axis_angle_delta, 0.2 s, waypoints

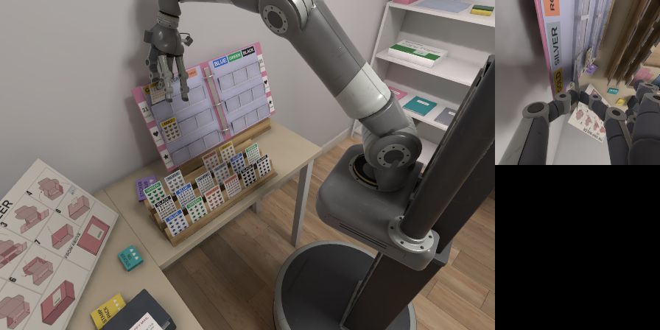R 748 126 1131, 18 35 -92, -98 17 -12, 0, tips 0 -11 176, 30 105 171, 0 9 178, -30 106 170. Base. Camera 8 639 1558, 44 -58 -68, -81 -59 -3

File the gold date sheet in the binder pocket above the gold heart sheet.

position: 0.2 -0.1 -0.7; rotation: -0.26 -0.96 -0.11 0.4; thumb: 0.0 0.3 -0.1; index: 0.0 0.1 0.0; middle: 0.0 -0.5 -0.2; ring: 0.0 0.0 0.0
base: 0.0 0.0 0.0
